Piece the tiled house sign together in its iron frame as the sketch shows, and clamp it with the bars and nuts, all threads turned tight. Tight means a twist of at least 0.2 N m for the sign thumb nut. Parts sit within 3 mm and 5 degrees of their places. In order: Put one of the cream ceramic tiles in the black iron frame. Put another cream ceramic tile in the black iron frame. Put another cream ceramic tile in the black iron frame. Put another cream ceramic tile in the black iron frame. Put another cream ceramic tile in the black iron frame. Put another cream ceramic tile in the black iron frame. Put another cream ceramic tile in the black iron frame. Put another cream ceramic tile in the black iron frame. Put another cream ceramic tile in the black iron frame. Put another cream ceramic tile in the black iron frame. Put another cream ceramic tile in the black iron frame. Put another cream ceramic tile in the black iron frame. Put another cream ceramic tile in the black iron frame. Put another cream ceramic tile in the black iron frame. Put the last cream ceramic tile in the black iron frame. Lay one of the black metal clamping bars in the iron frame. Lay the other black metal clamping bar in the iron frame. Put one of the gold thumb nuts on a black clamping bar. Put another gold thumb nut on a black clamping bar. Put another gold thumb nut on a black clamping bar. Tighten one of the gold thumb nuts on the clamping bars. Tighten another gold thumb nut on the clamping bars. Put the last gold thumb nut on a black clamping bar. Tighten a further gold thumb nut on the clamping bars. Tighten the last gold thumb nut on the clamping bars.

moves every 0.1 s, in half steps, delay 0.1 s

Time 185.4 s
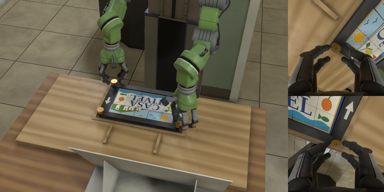C542 R466739543500600500405500470032t518477647i518524647m482523647r482477646e472680619 L532739482500600500451500587031t519524647i518477647m482476647r482523646e556700551

hold
hold
R501498502t500505500i500495500m500495500r500503501 L501498502500504500500t500496500i500504500m500504500r500497500
R501498502498504501500t500506500i500494500m500494500r500504501 Lt500495500i500505500m500505500r500496500
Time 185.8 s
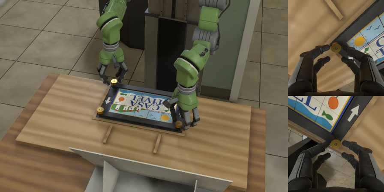C542 R466739543500600500406500467032t518477647i518524647m482523647r482477646e472680619 L532739482500600500448500586031t519524647i518477647m482476647r482523646e556700551

R500498503498506501500t500506500i500494500r500505501 L500500503500504500500t500495500i500505500m500505500r500496500
R500500503500506500500t500502499i500498499m500498499r500502499 L500500503500506500500t500496500i500504500m500505500r500496500
Rt500509497i500489496m500490496r500511496 Lt500494498i500508497m500508497r500493498
R501500502500512500500t500515494i500480492m500481492r500519492 L500500500500512500500t500484493i500524489m500522490r500479491
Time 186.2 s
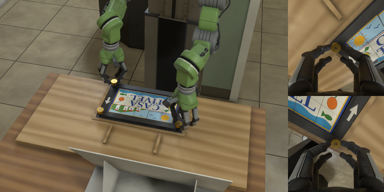C542 R466739543500600500405500470024t518480647i518520647m482517646r482481647e472680620 L532739482500600500452500588023t519519647i518480647m482482647r482519646e556700551

R507498503500550500500t500517493i500478490m500480491r500520491 L503500493500550500500t500476488i500535481m500531482r500469483
R514498502500590500500t500518493i500477491m500485494r500515494 L504498488500592500500t500481491i500530485m500521489r500478489
R517498500498610501500t500515495i500481493m500493498r500507498 L501496484498614501500t500482492i500528488m500512495r500487494
R518498497498614501500t501513495i500484494m500496499r500504499 L499496484498618501500t500484494i500525490m500510497r500490497
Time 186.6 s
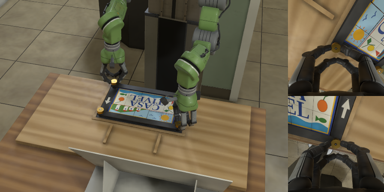C542 R468739543500600501401500514019t518482647i518518646m482505642r482493642e472683620 L533739480500600500495500600019t519517646i518482646m482495640r482506641e556699550

R515498494499616498500t501511496i500486495m500499500r500501500 L494498485500618500500t500485494i500523491m500508497r500492497
R513498491499616498500t501508498i500489497m500502501r500498501 L491498487500618500500t500486495i500521492m500507498r500493498
R511498488500614500500t500507498i500492498m500504502r500496502 L488498489500618500500t500488496i500518494m500503499r500496499
R507498485500616500500t500505498i500494498m500505502r500495502 L485498493498618501500t500490497i500515495m500501500r500499500
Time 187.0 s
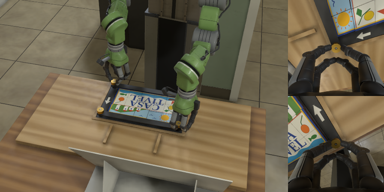C542 R471739541500600500444500583020t518482647i518519647m482507643r482492643e471687617 L531739476500600500573500569019t519517646i518482646m482495642r482507643e554697546

R504500485500616500500i500494498m500505501r500495501 L483498497498618501500t500492497i500512496m500498500r500501500
R500500486500614500500t500504498i500495498m500505501r500495501 L483498500500618500500t500494498i500509497m500496501r500504501
R497500485500614500500t500503499i500496499m500504501r500496501 L482498503500618500500t500495499i500507498m500494502r500505502
R494500487500616500500t500505498i500494498m500501500r500499500 L483498507500618500500t500496499i500506498m500494502r500506502
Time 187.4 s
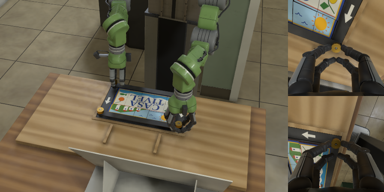C542 R472739537500600500525500597021t518482647i518519647m482512645r482486645e471691613 L528739475500600500599500489020t519518647i518482647m482492643r482509644e553695545

R490498490500614500500t500508498i500489497m500495499r500505499 L484498511500618500500
R489498491500614500500t500509497i500487495m500492497r500508497 L486500515500618500500i500506498
R485498493500616500500t500510496 L490500517500618500500
R485498496500614500500t501508497i500489496m500498499r500503499 L494498519498618501500t500494498i500508498m500501500r500499500
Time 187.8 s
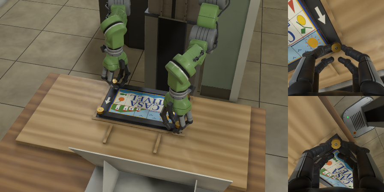C542 R469739535500600500589500546020t518483647i518518647m482508643r482490644e471694610 L524739477500600500556500417021t519519647i518481647m482487645r482514645e553694547

R483498500498614501500t501506498i500492498m500503501r500497501 L497498519498618501500t500493497i500509497m500503499r500497499
R483498504500614500500t501505499i500494498m500505502r500495502 L501500519500616500500i500510497
R486500508500614500500t500504499i500495499m500505502r500495502 L505500518500618500500
R485500510500614500500t500503499i500495499m500505502r500495502 L508498519500618500500
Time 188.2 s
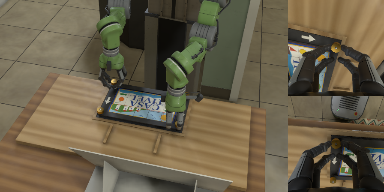C542 R466739534500600500594500465020t519482647i518519647m482510644r482489644e471697609 L524739481500600500474500403021t519518647i518482647m482490644r482512644e554693551

R488498514500616500500i500496499 L511498516500618500500t500493498i500512496m500502499r500498499
R491500516500616500500i500497499m500503501r500497501 L515498514500618500500t499492497m500503499r500497499
R494500516500614500500t500502499 L517498510500618500500i500513495m500503499
R495500518500614500500t500503499 L519500506500618500500
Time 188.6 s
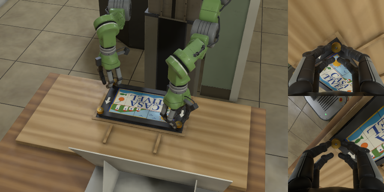C542 R463740537500600499536500407021t518482647i518519647m482514646r482485646e472699611 L526739484500600500410500457020t519518647i518482647m482492643r482510644e555692554

R501500519500614500500t500504499i500495499m500499500r500501500 L518500502500618500500i500511496
R504500519500616500500t500506498i500492498m500496499r500504499 L517498500500618500500t500492498m500499501r500501500
R507500517500616500500t500506498i500491497m500495498r500505498 L517498496500618500500i500510497
R510500515502606499500i500492497m500497499r500503498 L514498492500610500500t500493498
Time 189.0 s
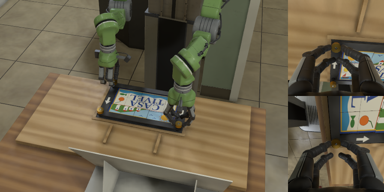C542 R463740541500600499454499411020t518482647i518518647m482512645r482486646e472701614 L530739484500600500408500540020t518518647i518482647m482492643r482509643e557689555

R507498510500568500500t500505499i500494498m500501500r500499500 L509498496498570501500t500494498i500509498m500498501r500502501
R503498505500526500500t500504499i500495499r500497501 L504498499498526501500t500495498i500507498m500497501r500503501
Ri500496499m500503501 L501498502499504498500t500496498i500506498m500495501r500505501
Rt500503499r500497501 Li500505498m500495501r500505501
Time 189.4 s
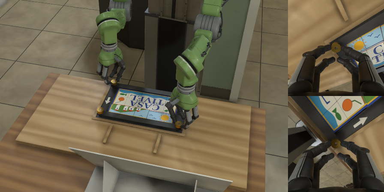C542 R465739542500600500423500437021t518482647i518519647m482512645r482486645e472701615 L532739483500600500433500574021t518518647i518481647m482490644r482511644e557688555

Ri500496499m500502501 L500498503500500500500t500496499
Ri500497499m500502501 Lt500493498i500510496m500503499r500497499
L501498502t500490496i500516494m500509496r500491497
Rr500499500 Lt500487495i500520492m500513495r500487495
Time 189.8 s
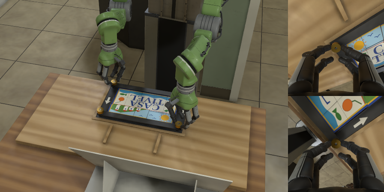C542 R465739542500600500423500436021t518482647i518519647m482514646r482484646e472701615 L531739483500600500433500574021t518518647i518481647m482488645r482514644e557688555

Rm500501500 Lt500488495i500518493m500509496r500491496
Lt500489496i500516494m500504499r500496499
Ri500496499 Lt500490497i500514495m500501500r500499500
Rm500499500r500501500 Lt500491497i500513496m500500501r500500501
Rt501504498i500494498m500498499r500502499 Lt500492498i499512497m500498501r500501501
Lt500494498i499509497m500497501r500503501
Li499508497m500496501r500504501
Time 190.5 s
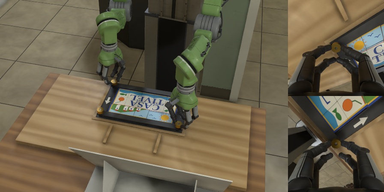C542 R465739542500600500423500436021t518482647i518519647m482514646r482485645e472701615 L531739483500600500433500574020t518518647i518482647m482493643r482508643e557688555

Rt500504499i500494498m500498500r500502500 Lt500495498i499507497
R500500500500498500500t500502500i500497499m500499500r500501500 L500500503500498500500t500498499i500503499m500499500r500501500
Rt499500500i500501500m500501500r500499500 Lt500501500i500500501m500502499r500498499
R501498502500496500500t500499500m500503500r500497500 L501498502500496500500i500499500m500501499r500498499
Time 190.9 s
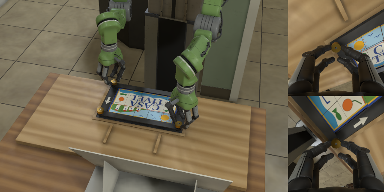C542 R464740542500600500424500435021t518482647i518518647m482512645r482486645e472701615 L531739483500600500432500574021t518518647i518481647m482490644r482511644e557688555

R500498503500494500500t500498499i500502500m500504500r500496500 L501498502500494500500t500502500i500499500m500500499r500500499
R498500497500462500500t500497500i500503500m500504500r500496500 L496500505500462500500t500502500i500498499m500498500r500502500
R493500490500420500500t500496500i500504500m500505500r500495500 L489500508500418500500t500504500i500496500m500496501r500504501e498520501
R492500486500394500500m500506501r500495501 L484498509500390500500t500504500i500496500m500490502r500509502
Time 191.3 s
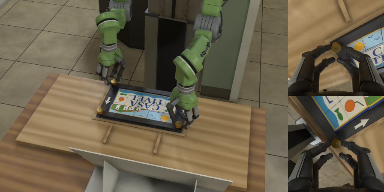C542 R464740541500600500438500422026t518479647i518521647m482516645r482482645e472701614 L531740483500600500419500559026t518521647i518479647m482490643r482511643e557689555

R494498485500386500500m500506501 L483498507500382500500t500502500m500489503r500510503
R499498484500384500500r500497501 L482498503500382500500m500490502r500509502
R502498486500386500500r500498501 L483500500500382500500m500494502
R507498485500384500500 L484498494500382500500m500496501r500503501
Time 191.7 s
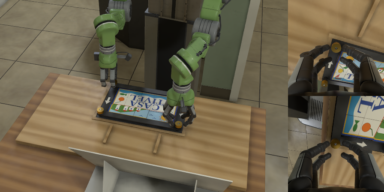C542 R463740538500600501516501401031t518477647i518524647m482522646r482478646e472699610 L527739484500600500403500477032t518524647i518476647m482479646r482521646e555692554

R510500486499384498500 L485498493500382500500
R512500489499386498500i500499499 L488498489500382500500
R514498492500386500500 L492498486500382500500i500501499r500501500
R515498494498386501500 L497498485500382500500
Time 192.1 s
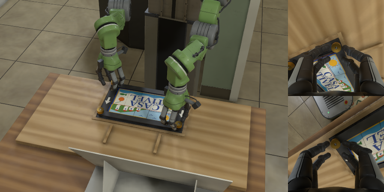C542 R465740535500600500584500446031t518477647i518523647m482523646r482477647e471697609 L524739481500600500454500411032t518524647i518476647m482477646r482523647e553694550

R518498497500386500500 L500500486500382500500
R518498502500386500500 L501500484499382498500
R519500506500384500500 L506498484499380498500
R517500510499384498500 L510498486498380501500
